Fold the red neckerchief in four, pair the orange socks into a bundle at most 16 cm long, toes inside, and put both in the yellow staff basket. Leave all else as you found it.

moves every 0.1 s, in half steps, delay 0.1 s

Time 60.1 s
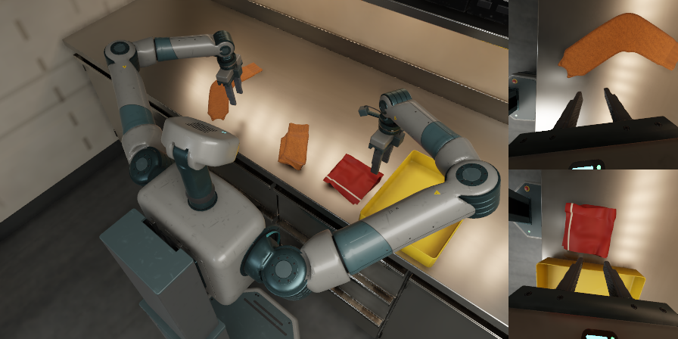C551 R581762458500600500568500574051e600683376 L461768563506599509538490592053e378691526

L432486615493486507500e532502513
L434486615493484507504e544502515
L434486615493484507500e559504520
L438486608493486505500e569506522
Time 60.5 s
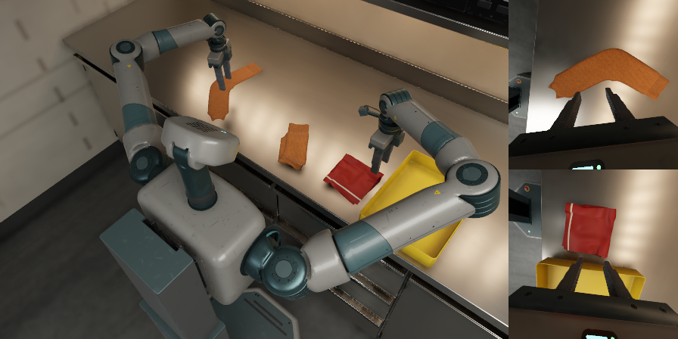C551 R581761458500600500568500574051e600683376 L449766585502600503530497595060e382692527

L458488575497490504500
hold
L496496507502498502500
hold
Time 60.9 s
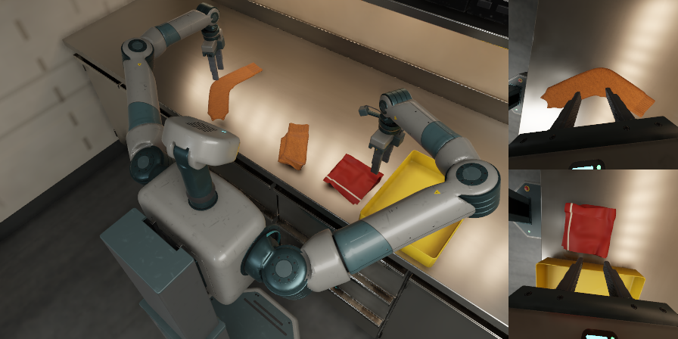C551 R582762459500600500568500574051e600683376 L443765597501600499524500597060e390692529

hold
L500498498
L500504498
L496540497502498500500
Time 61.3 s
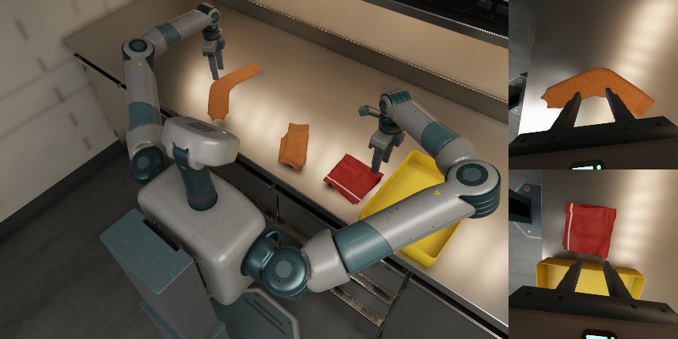C551 R581761458500600500568500574051e600683376 L443765597500600500524500597060e390692530

L495580495502496500500
L495598495500494500500
L497590495e511536508
L498568498
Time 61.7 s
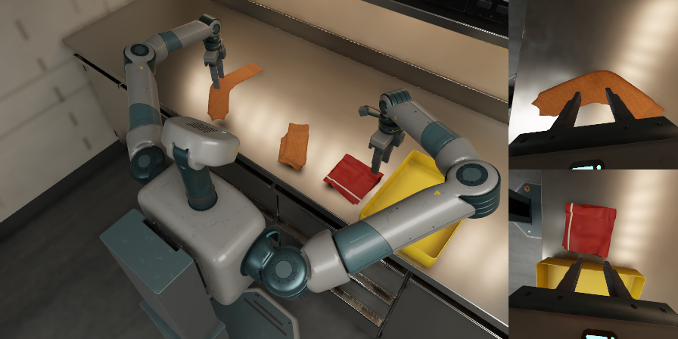C551 R581761458500600500568500574051e600683376 L442776597500600500522500597060e390697530

L501550496
L501528496
L501512496
hold
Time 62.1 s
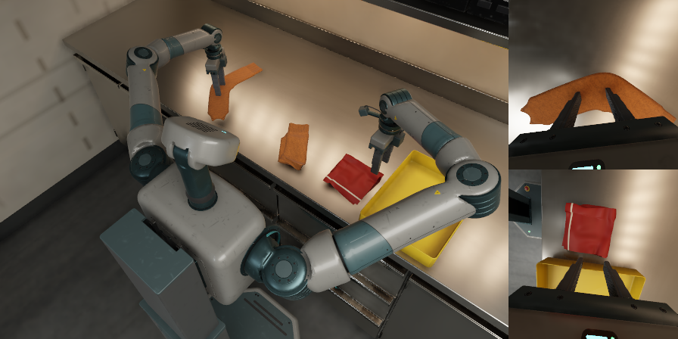C551 R581761458500600500568500574051e601683376 L442786597500600500521500598060e390701531

hold
L497508495500500500490
L497508493500500500490
L495508493500500500490
